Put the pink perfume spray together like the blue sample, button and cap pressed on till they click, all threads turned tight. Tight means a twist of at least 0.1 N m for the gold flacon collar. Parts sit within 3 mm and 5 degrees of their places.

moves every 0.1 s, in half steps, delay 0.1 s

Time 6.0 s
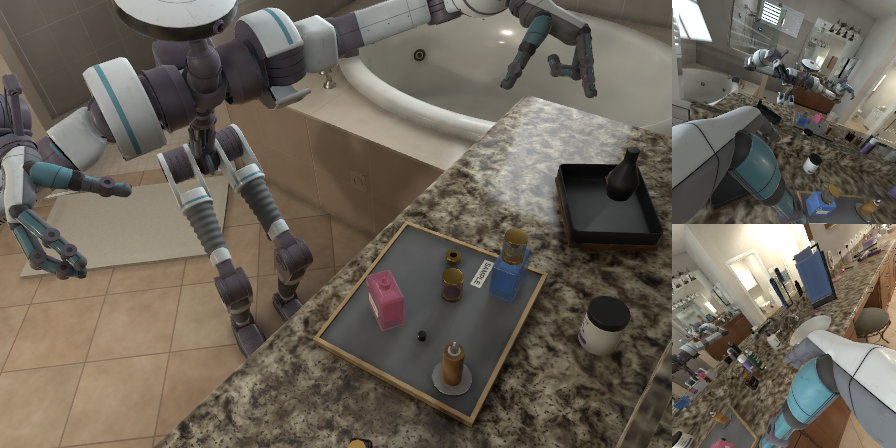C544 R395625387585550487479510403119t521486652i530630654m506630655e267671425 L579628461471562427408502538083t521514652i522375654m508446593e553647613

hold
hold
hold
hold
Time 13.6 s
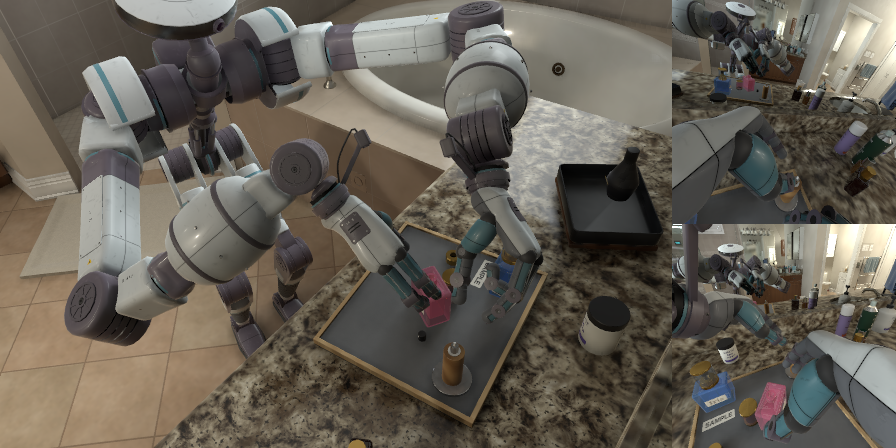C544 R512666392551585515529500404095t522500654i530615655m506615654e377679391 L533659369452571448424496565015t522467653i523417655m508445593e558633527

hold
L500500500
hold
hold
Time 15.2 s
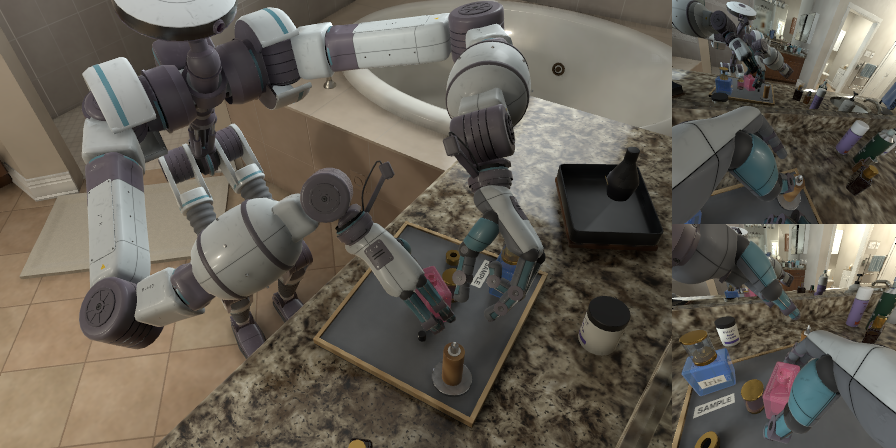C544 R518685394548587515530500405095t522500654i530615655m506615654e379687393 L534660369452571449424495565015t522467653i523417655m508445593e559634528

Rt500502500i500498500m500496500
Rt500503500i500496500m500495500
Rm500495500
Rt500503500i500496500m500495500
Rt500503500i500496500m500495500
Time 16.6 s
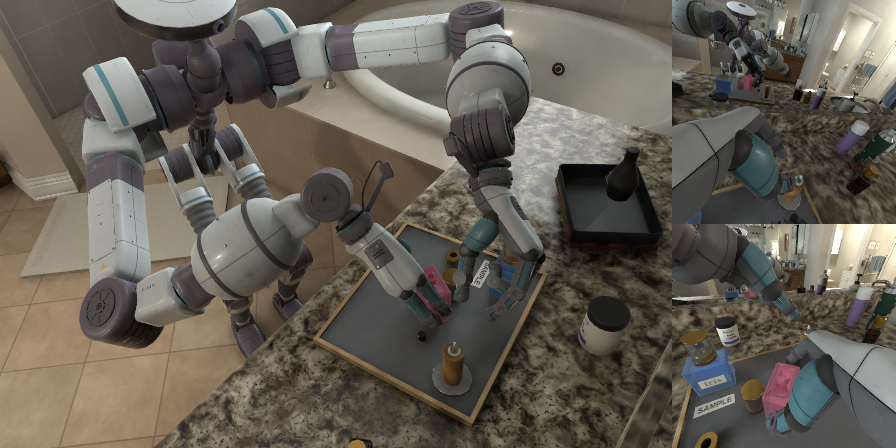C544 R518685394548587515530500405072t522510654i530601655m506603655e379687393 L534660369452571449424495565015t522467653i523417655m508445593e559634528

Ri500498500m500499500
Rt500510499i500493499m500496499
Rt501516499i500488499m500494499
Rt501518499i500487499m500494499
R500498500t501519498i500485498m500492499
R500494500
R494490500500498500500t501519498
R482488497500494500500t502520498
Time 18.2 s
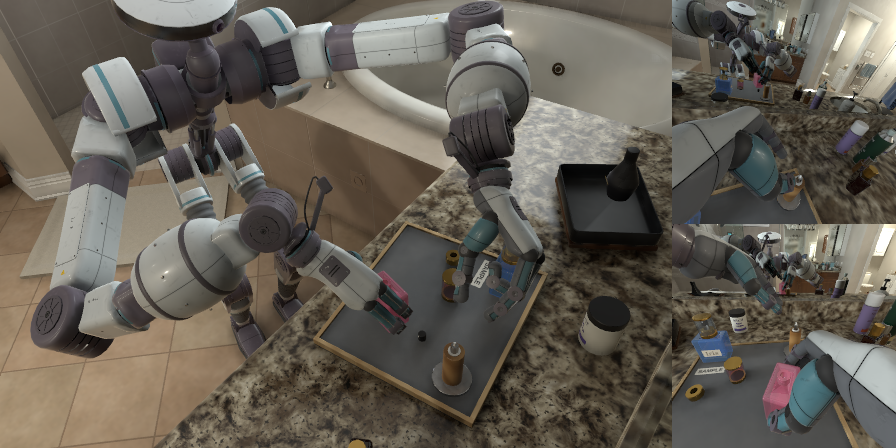C544 R498683390541587527556499417067t521512653i530599654m506600654e355688391 L533660369452571449424495565015t522467653i523417655m508445593e559634528

R492506498
R498506499
R498504499
hold
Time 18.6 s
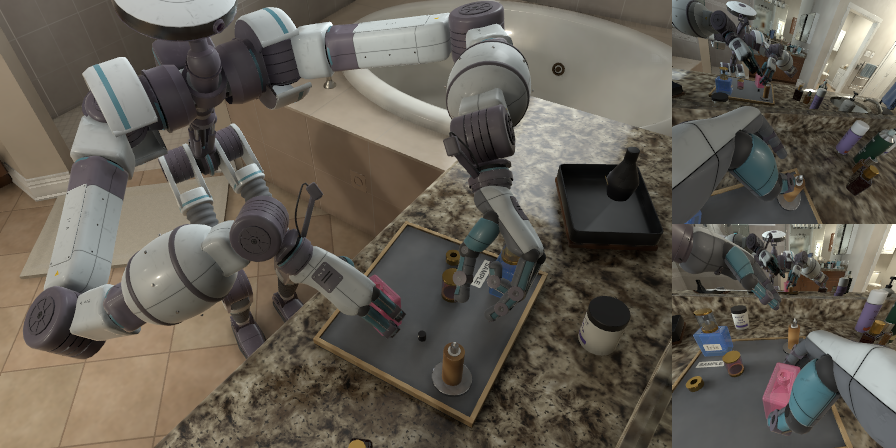C544 R496685390541587529558500419067t521513653i530599654m506600654e352689391 L534660369452571449424495565015t522467653i523417655m508445593e559634528

hold
hold
R500504500t501515499i500490499m500495499 L490514491
Rt500505500i500497500m500499500 L483528481
Rt500499500i500501500m500501500 L471546469
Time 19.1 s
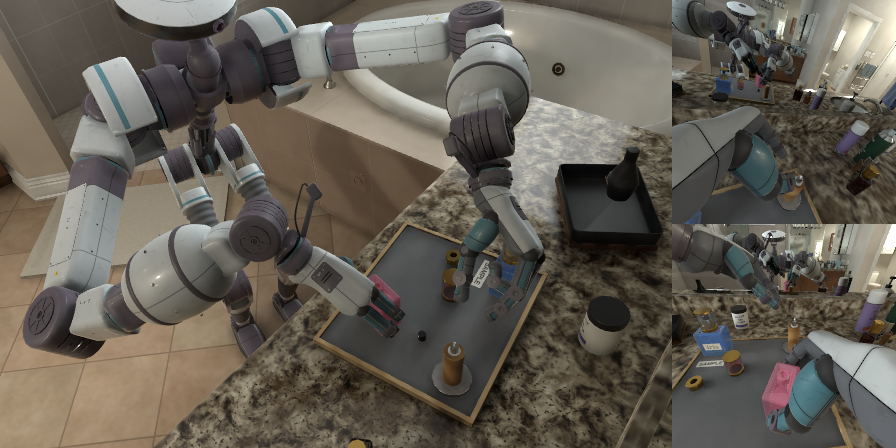C544 R495685390541587529558500419067t522512653i530599654m506600654e352689391 L533660369452571449424496565015t522467653i523417655m508445593e558634527

L469552464e490514462
R500504500504500495500i500501500m500501500 L471548469e491514466
R498502499508500488500t499500500i500501500m500501500 L481536478e493508479
R496504499514500479500t500498500i500503500m500503500 L487522486e496506486
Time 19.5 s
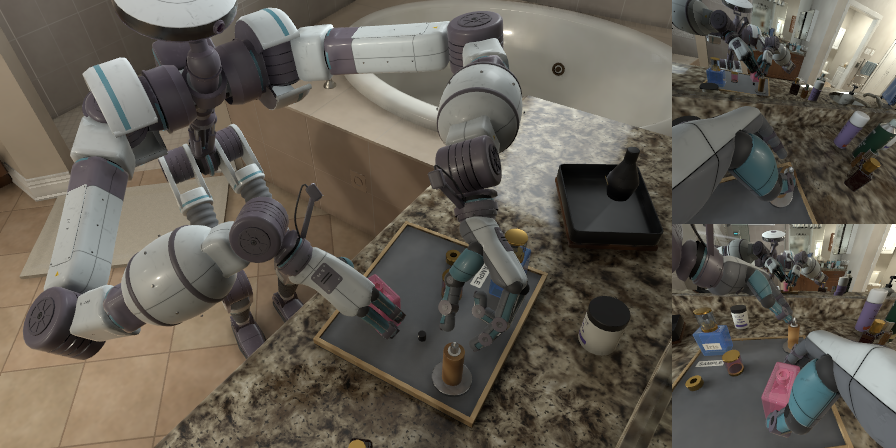C544 R495685390542586530558500419071t522510653i530601654m506601654e352690392 L527670363452571449424495565015t522467653i523417655m508445593e557637521

R494504498520500472500t499494500i500509500m500507500 L492510492e496502491
R492512500523500469500t500492500i500510500m500509500 Le499506496
R492504498524502467500t500496500i500506500
R494508500520500474500i500502500
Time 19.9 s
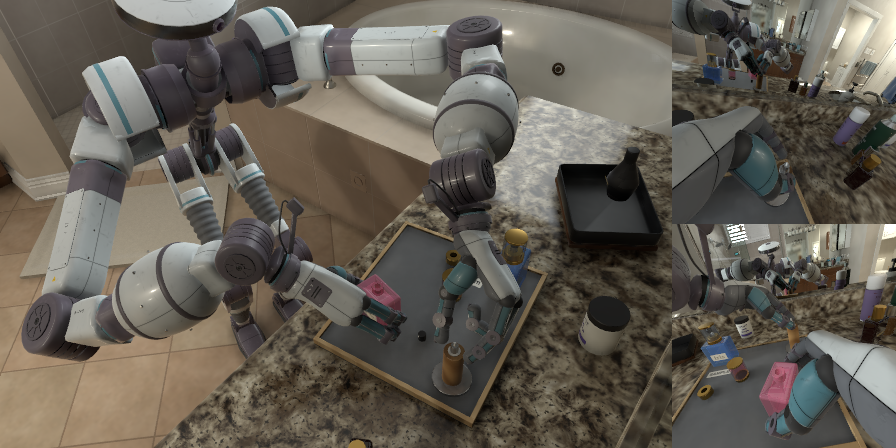C544 R495685390556573540558500419084t522505653i530609655m506608654e345698395 L525673360452571449424496565015t522467653i523417655m508445593e556638519

R498504499514500481500t500501500
R500502500
L500502500
hold
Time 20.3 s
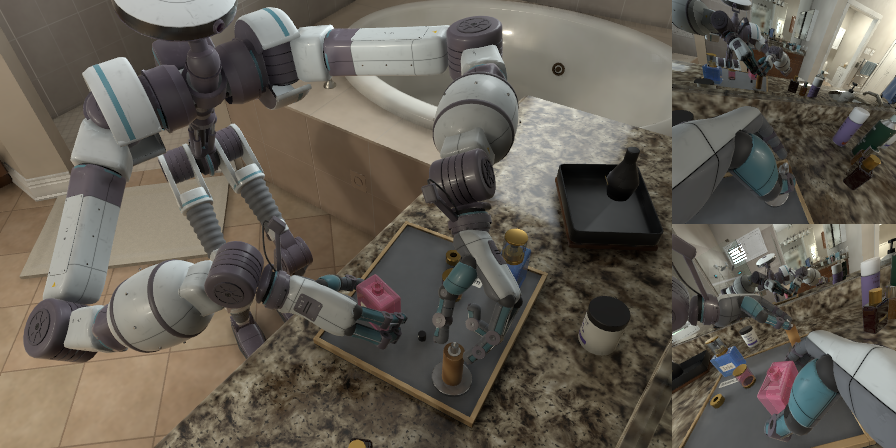C544 R495686390565560546558500419087t522504653i530611655m506611654e340705399 L525673361452571449424495565015t522467653i523417655m508445593e556638519

hold
Rt500502500i500498500m500498500 Lt500499500i500502500
Rt500505500i500495500m500495500 Lt500495500i500505500
Li500505500
Rt500505500i500495500m500495500 Li501505500
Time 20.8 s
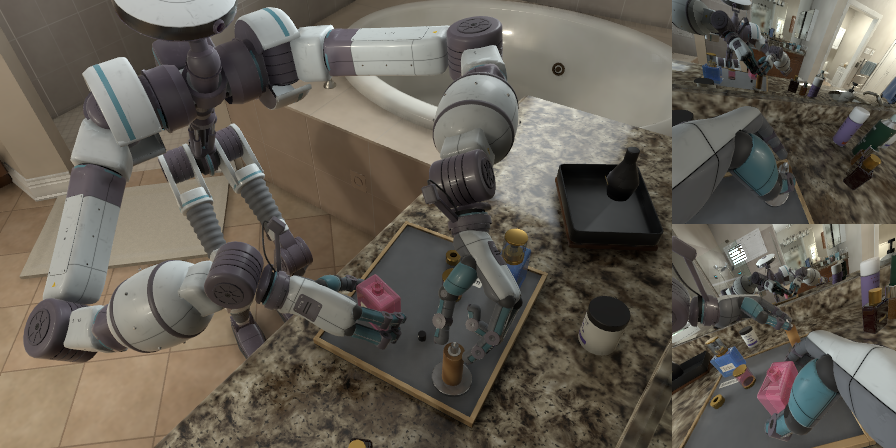C544 R495686390565560546558500419083t522506653i530609655m506609654e340705399 L525673360452571449424495565013t522466653i523419655m508445593e556638518

Rt500505500i500495500m500495500 Lt500497500i501505500
Ri500495500m500495500 Lt500497500i501505500
Rt500504500i500499500m500500501 Li500505500
Rt500504500i500501500m500501500 Lt499497500i500505500
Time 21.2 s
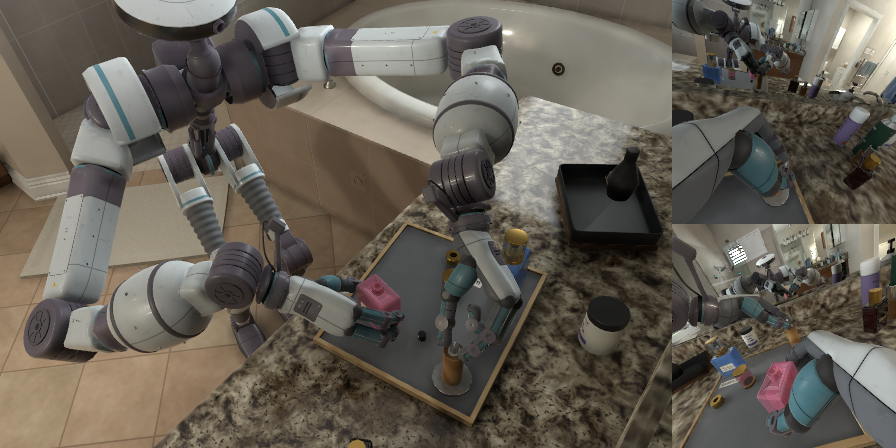C544 R495686390565560546558500419071t522512653i530603655m506603654e340705399 L525673360452571449424495565005t522461653i524426655m508445593e556638518

Rt499500500i500499500m500499500 Lt499497500i500505500
Rt500506500i500494500m500496499 Lt500499500i501502500
Rt501513499i500489499m500494499 Lt501495499i501507498m500500499
Rt501517498i500487499m500493499 Lt501488496i502513495m500501496
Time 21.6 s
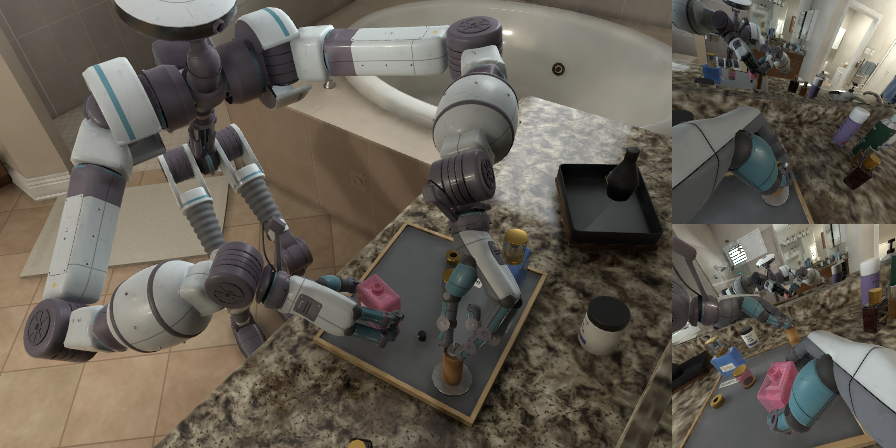C544 R495686390565560546558500418070t521513653i530603655m506604654e340705399 L525673361452571449424495565002t521459653i524429656m508445593e556638518

Lt502483494i503517493
Rt501518498i499487499m500492499 Lt502484495m500500496
Lt502483495i503518493m500500496
Lm500500496
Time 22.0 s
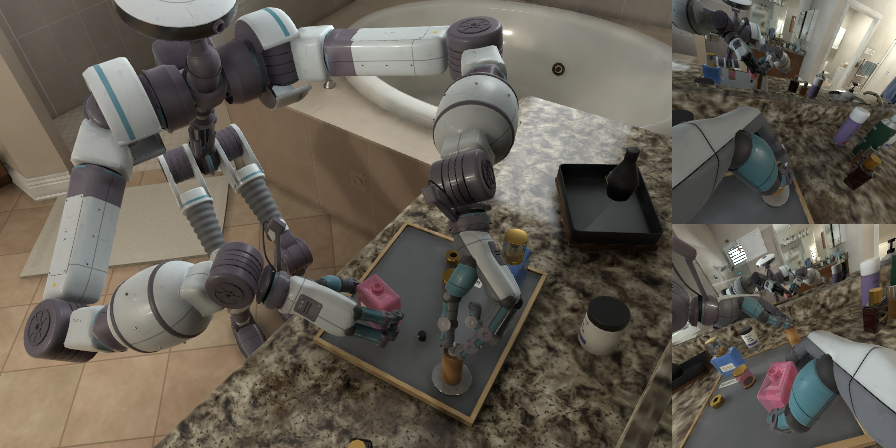C544 R495686390565560546558500418067t522515653i530602654m506602654e340705399 L525673360452571449424495565000t521458652i525431655m508446589e556638518

Lm500500496
hold
Lt502489497i502512496
Lt500498499i500503499m500500501
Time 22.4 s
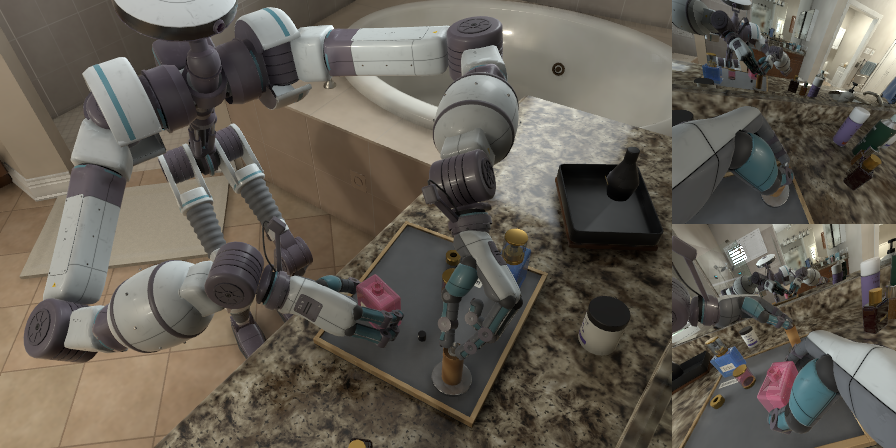C544 R495686390565560546558500419067t522515653i530602654m506602654e340705399 L525673360452571449424495565000t521457653i524431655m508446584e556638518

Lt500501500i500499500m500500502
hold
Lt500501500i500499500
Lt500501500
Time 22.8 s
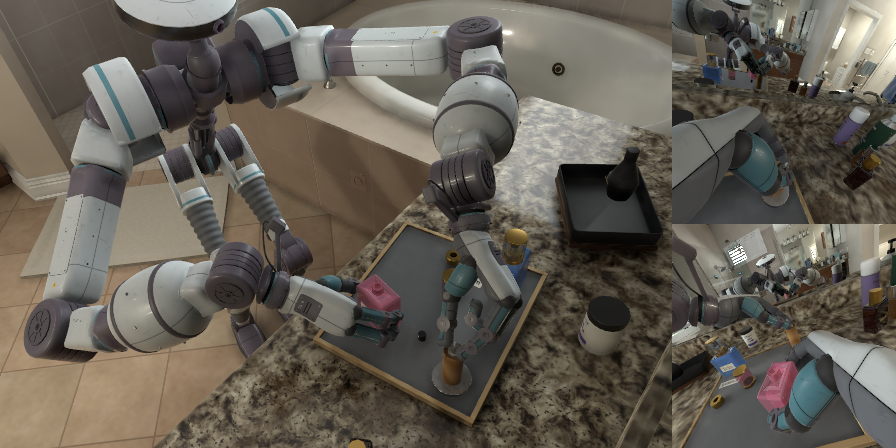C544 R495686390565560546558500419067t522515653i530602654m506602654e340705399 L525673361452571449424495565002t521459653i524429655m508446585e556638518

Lt500504500i499497500
Lt501508500i499490499m500500503
Lt500506500i499491499m500501504
Lt500502500i499494500m500501504
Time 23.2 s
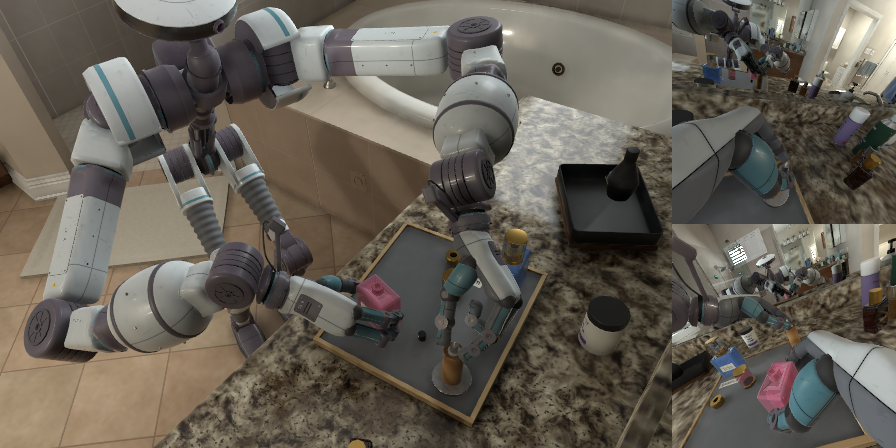C544 R495686390565560546558500419067t522515653i530602654m506602654e340705399 L525673360452571449424495565010t521465653i524423654m508446587e556638518

Lt500499500m500500503
Lm500499503
hold
hold
L498498499t500499500i500503500m500500501
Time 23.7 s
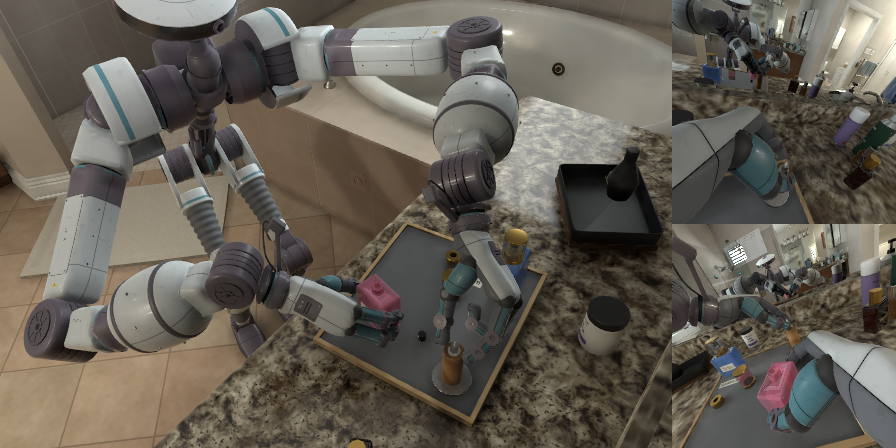C544 R495686390565560546558500419067t522515653i530602654m506602654e340705399 L525673360452571449424495565012t521465653i523419655m509446592e556638518

L498496499t500496500i501505500
Li501505500
Lt500497500i501505500
Lt500497500i500505500
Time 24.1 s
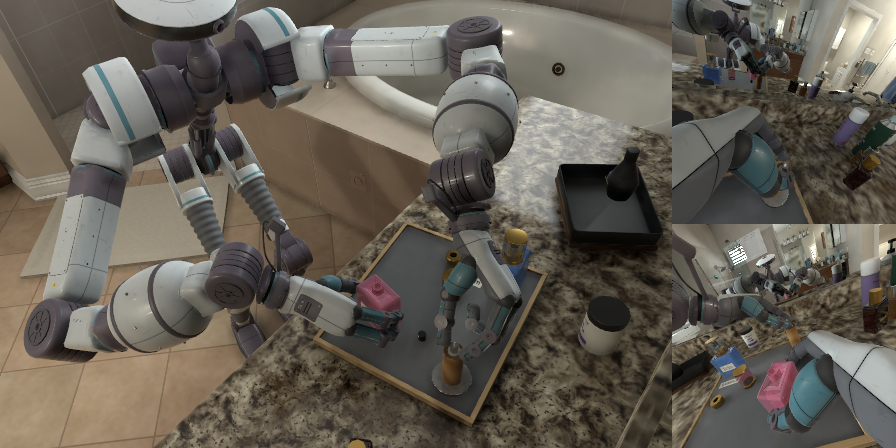C544 R495686390565560546558500419067t522515653i530602654m506602654e340705399 L525673360452571449424495565006t521462653i524424655m509446593e556638518

Lt500497500i500505500
Lt500497500i501505500
Lt500497500i501505500
Lt500498500i500503499
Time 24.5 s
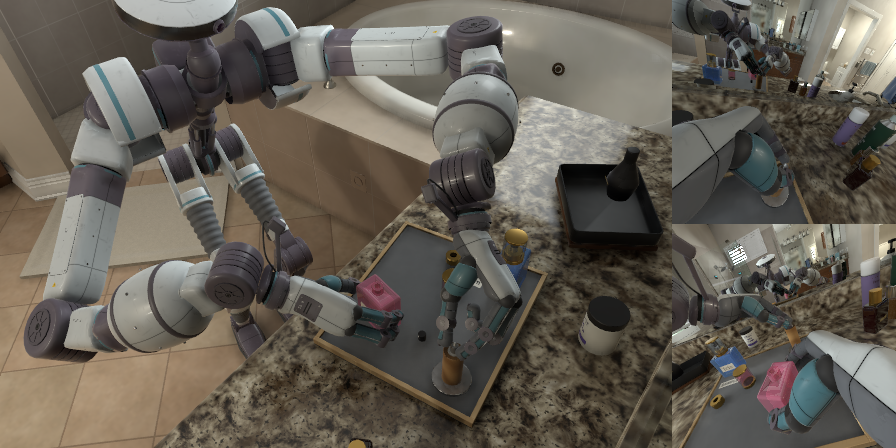C544 R495686390565560546558500419067t522515653i530602654m506602654e340705399 L525673360452571449424495565001t522459653i524429655m509446593e556638518

Lt501492498i501509497m500500497
Lt501485495i502515494m500501496
Lt502483494i503516493m500500496
Lt502483495i503517494m500500496
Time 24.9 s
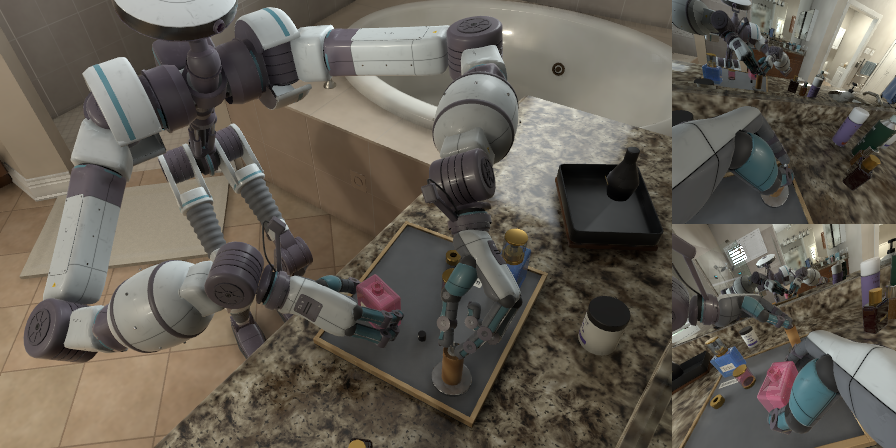C544 R495686390565560546558500419067t522515653i530602654m506602654e340705399 L525673360452571449424495565000t521458653i524431655m509446590e556638518

Lt502483495m500500496
L500498500m500500496
L500490500m500500496
L500476500
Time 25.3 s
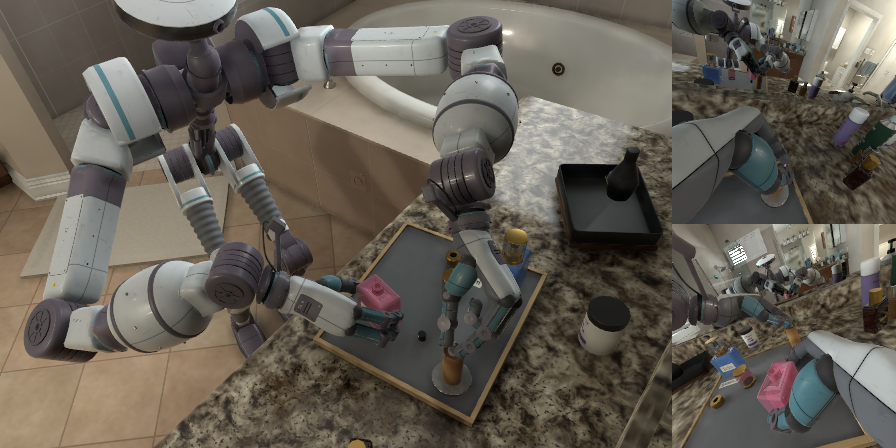C544 R495686390565560546558500419067t522515653i530602654m506602654e340705399 L525673360452571449424495565000t521457653i525431655m509446585e556638518

L498448499m500500496
L498420499e496464499
L498398501e492452500
L496394505m500499498e491452502
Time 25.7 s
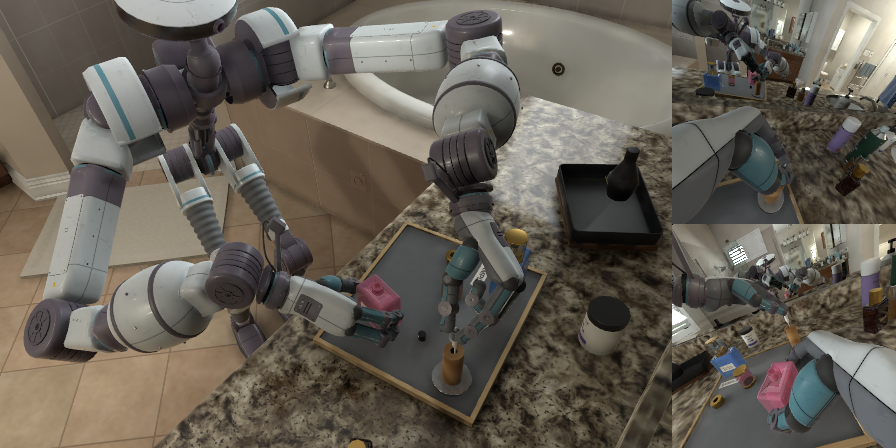C544 R495686390565560546558500419067t522515653i530602654m506602654e340705399 L525661360452571449424495565000t521457653i525431655m509446580e555634518

L478410527e498460516
L457434550500504500500e505470533
L439456570500506500500t504486496i502514495m500499499e511476549
L432482580500506500500t505485495i503516494e514486554
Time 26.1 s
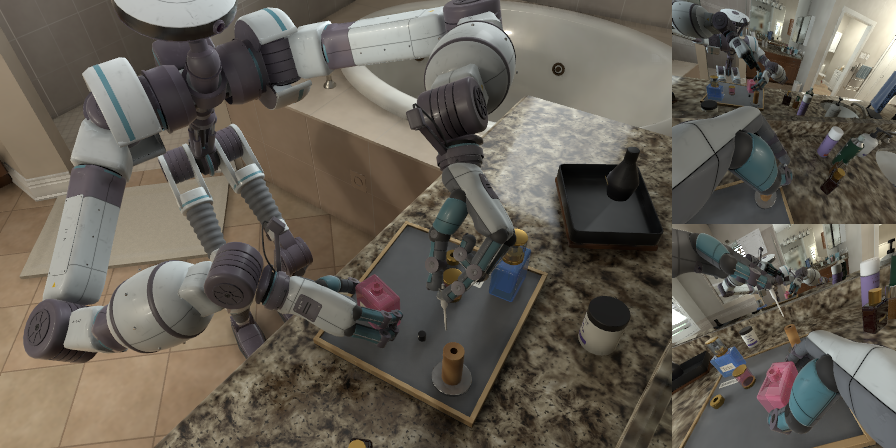C544 R495686390565560546558500419067t522514653i530601654m506602654e340705399 L519644367451571449425496566000t520457653i525431655m509445579e555626521

L427498583500506500500t505484495e515494556
L427508583502508501500e513500549
L433524577502508501500i502517493e514508547
L442534565502508501500e511512536
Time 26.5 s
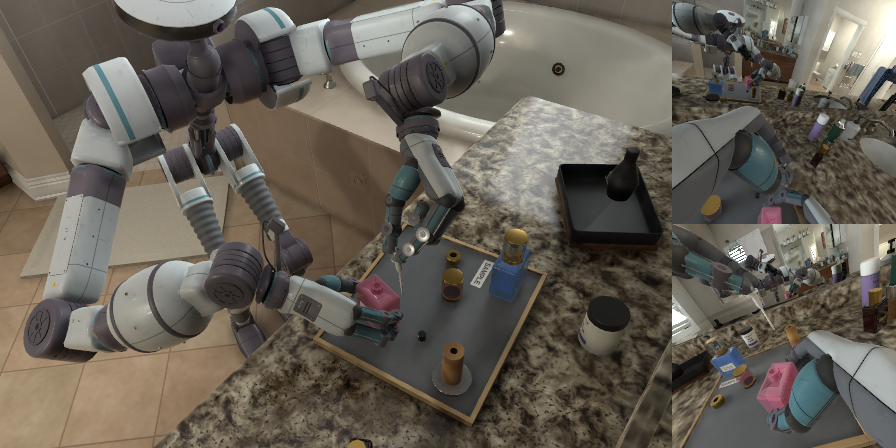C544 R495686390565560546558500419067t521514653i530601654m506602654e340705399 L504643384449571451428496569000t521457653i526431655m509444578e558624532

L464536540
L484530518
L497518503
Lt505489497i501511496
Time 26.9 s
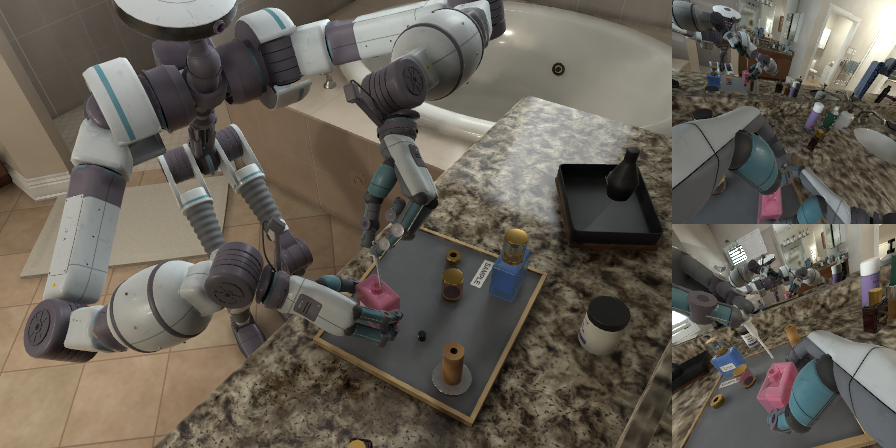C544 R495686390565560546558500419067t521514653i530601654m506601654e340705399 L498649392448571452429496571000t521457653i526431655m509444578e560626538

Lt505493499i500506498
Li500507498
Lt503492498
L500498500505500504500
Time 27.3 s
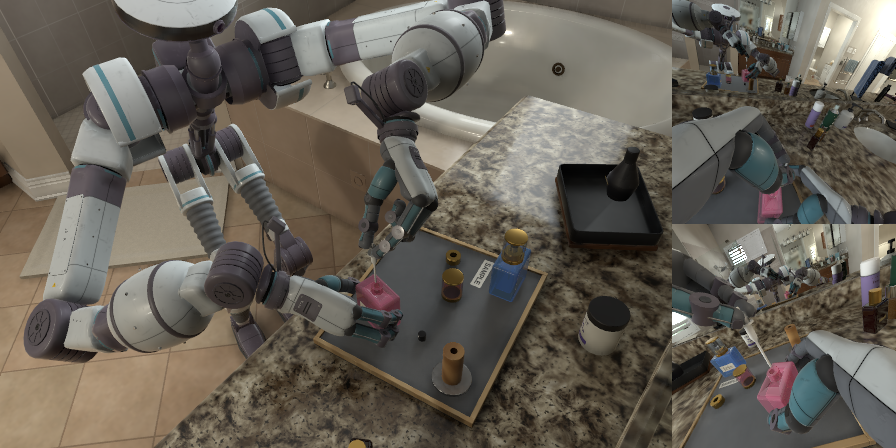C544 R495686390565560546558500419067t521514653i530601654m506601654e340705399 L497650392448571453430495571000t524458653i525430655m509444578e560627538

L499498502511500505500
L499496502515500506500
L499498502513500506500t500493498
L500498500509500505500
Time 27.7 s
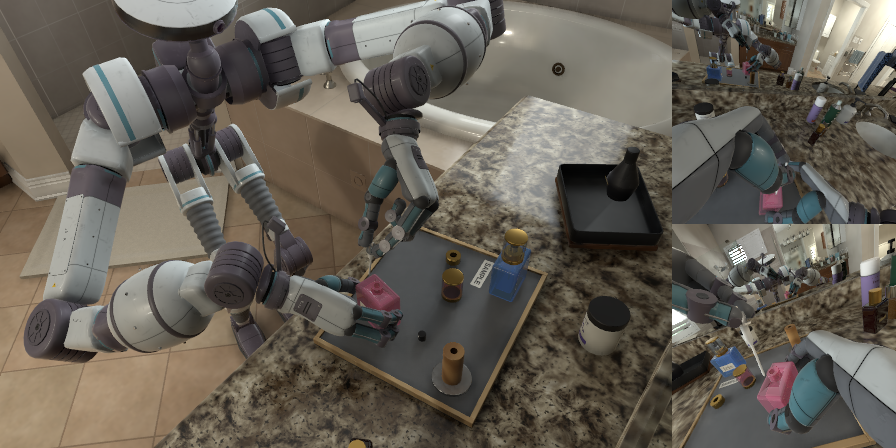C544 R495686390565560546558500419067t521514653i530601654m506601654e340705399 L497649392445572458430487570000t524458653i524430655m509444578e559625536

hold
hold
hold
L502502501495500496500
L502504501487500494500e504502516
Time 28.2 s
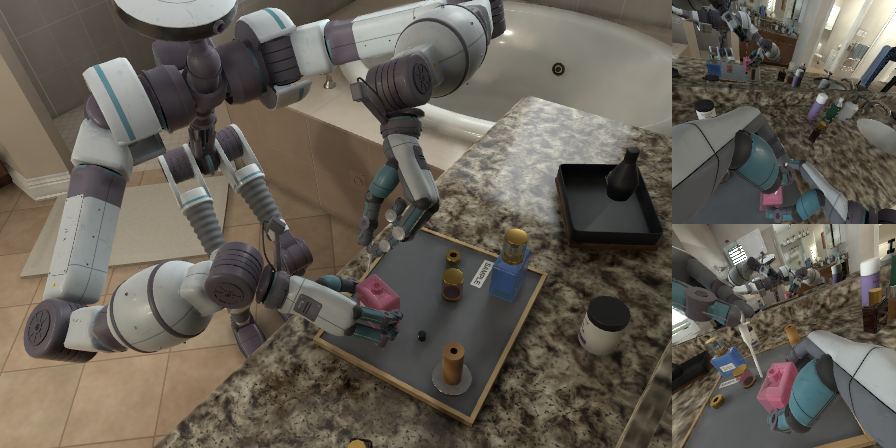C544 R495686390565560546558500419067t521514653i530601654m506601654e340705399 L497649392444573460430484570000t524458653i524430655m509444578e559625535

L503508503478500490500
L503510503473500486500t499493498
L503518503478500490500t499492498i502509497
L501522502485500494500t499490497i502511496
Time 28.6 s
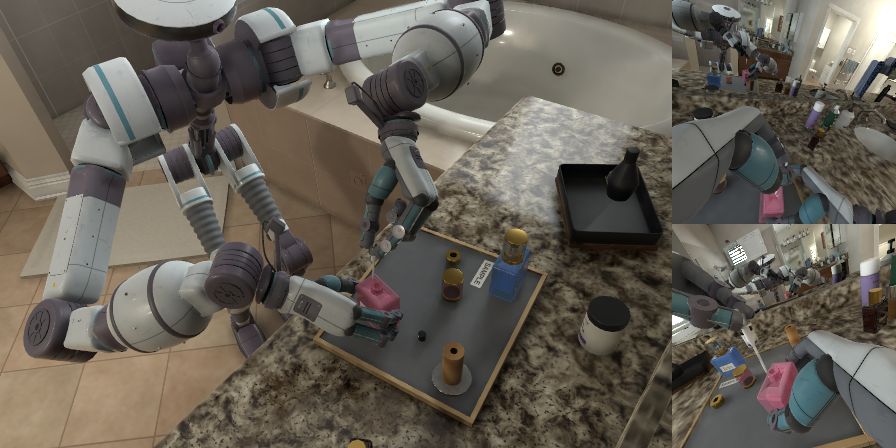C544 R495686390565560546558500419067t521514653i530601654m506601654e340705399 L498650392449571451430499571000t524458653i524430655m509444578e560627539

L500536500t500489497i502512496
L500548500i501511496
L501570498t500487496i502512496e503526497
L501588496t498486495i502514495e505530497
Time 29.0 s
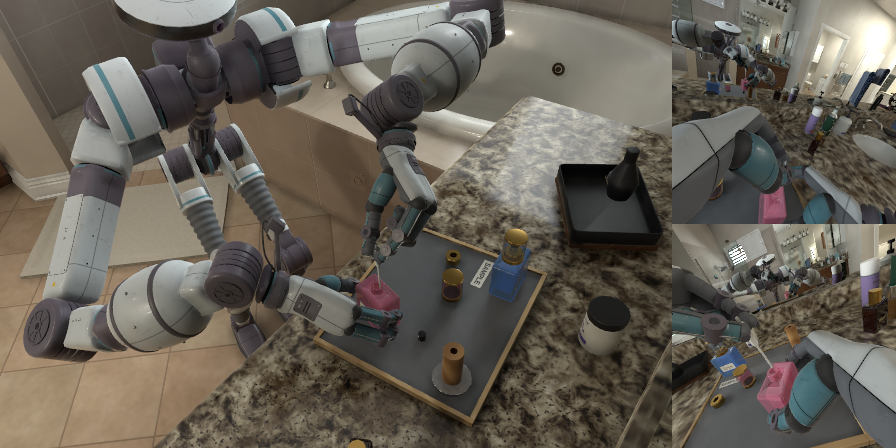C544 R495686390565560546558500418067t521514653i529601655m506602654e340705399 L498654392451568445430507571000t525458653i525432655m509444578e561632541

L502602494t497484495i502515495e504538495
L503612490t496482494i501515494e503538488
L503540490t499487496
L498512501t497504502i498495502m500502515
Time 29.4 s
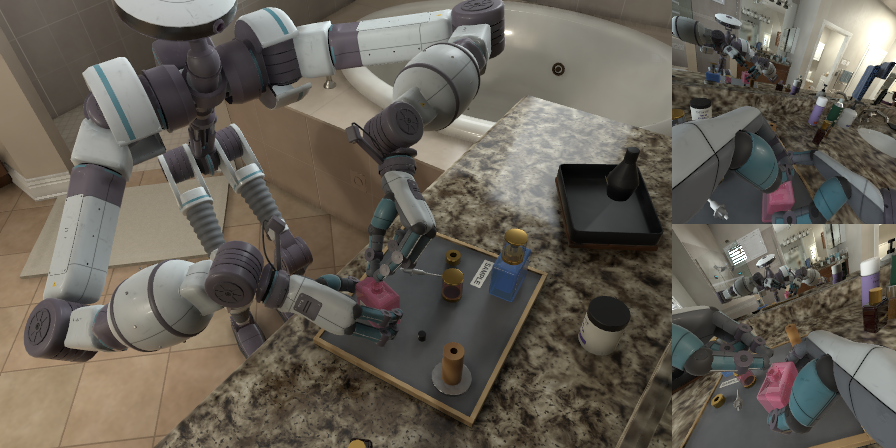C544 R495686390565560546558500418067t522514653i530600655m506601654e340705399 L498669392451568446430505571000t524453652i526438653m509444578e562638541

Lt498500501i499497502
L500502500t498498501
Lt499496500m500499503
Lt499496500i500501500
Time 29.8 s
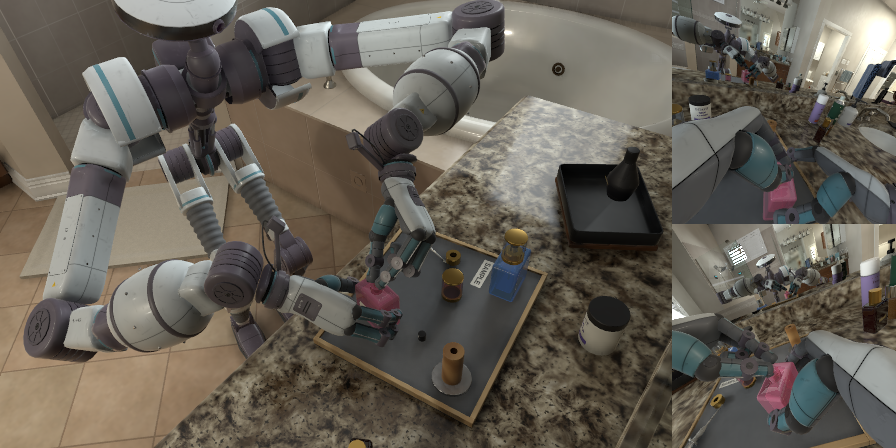C544 R495686390565560546558500419067t521513653i529600654m506601654e340705399 L498670392451569446430505571000t522454653i525434655m509446592e562639541

R500502500 Lt499497499i500503499
Lt500490497i501511497m500500497
Lt501484494i503517494m500501496
L501492502t501487495i502513495
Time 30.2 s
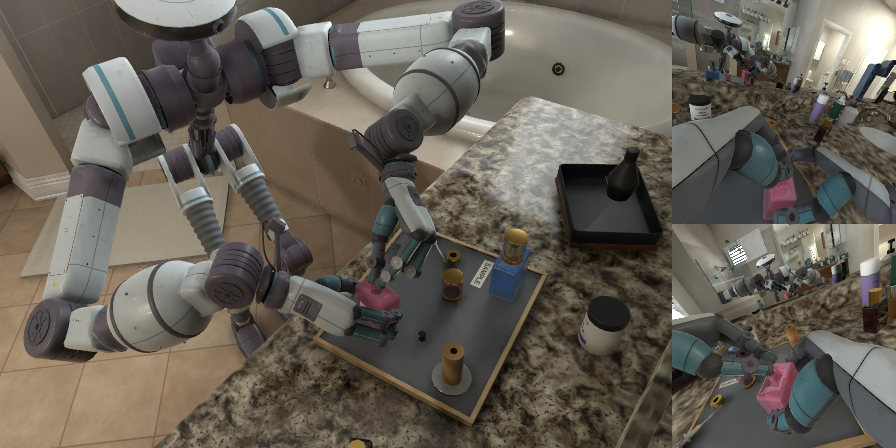C544 R495686390565560546558500419067t521513653i529600654m506601654e340705399 L498670392451569446430505571000t522451653i525435655m509446592e562639541

L502476507t500499498i500499499m500500501
L506466516499506496500t500510499i499486501m500499503
L511470528496516484500t500513500i498479502m500499503
L515480533496524478500i498481501
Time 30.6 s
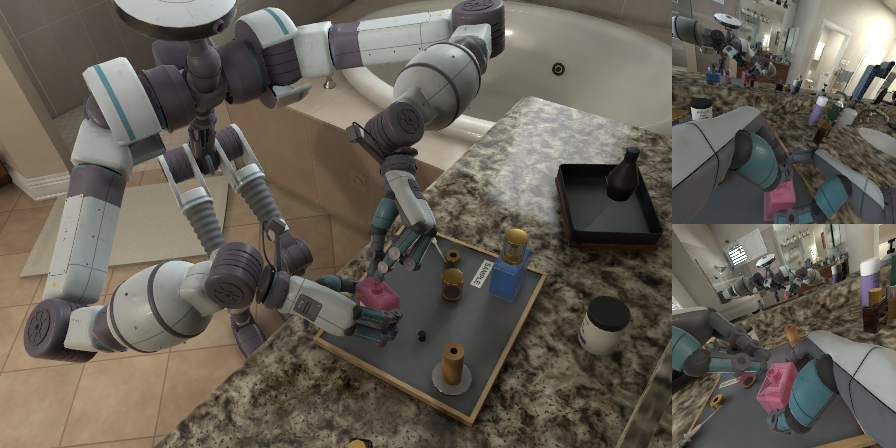C544 R495686390565560546558500419067t522513653i530600655m506601654e340705399 L499666394451569447431506572000t521455652i525435655m509446591e562637543

L515488535496528476500i499490500m500500501e503482549
L515490533494530476500t500502500
L514492533495530474500i499500499
L514496533497528474500
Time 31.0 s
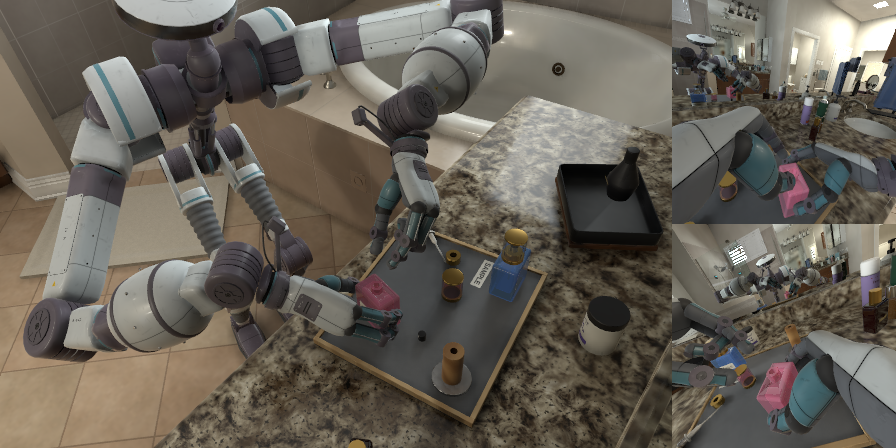C544 R495686390565560546558500419067t522513653i530600655m506601654e340705399 L502663401454575453447519583014t521466653i524418656m509446593e563634552

L514496533496528476500
L514498533496530476500
L514498533494530476500
L513500535495530474500t500499500
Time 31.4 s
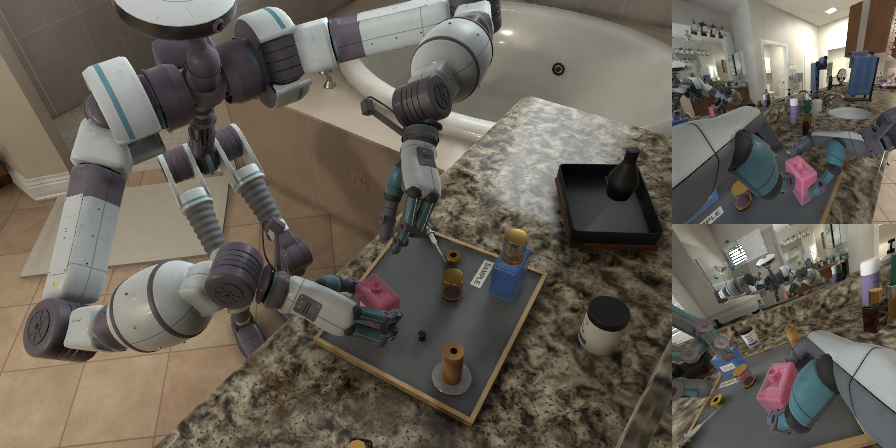C544 R495686390565560546558500419067t522513653i530600654m506601654e340705399 L505663408460582459469530590014t521466653i523418655m509446593e563633560

L513502535497530474500e498494531
L513500535497530474500
L512502532497530474500
L513504535497530474500
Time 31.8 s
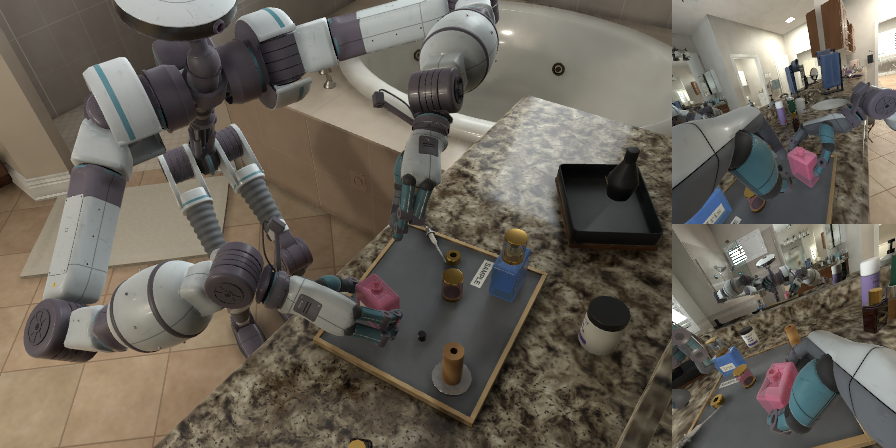C544 R495686390565560546558500419067t522513653i530600655m506601654e340706399 L508663416468588464495536593013t521465653i523418655m509446593e563633567

L513506535496530476500
L513504535494528476500
L514506533495528474500
L512508532497530474500
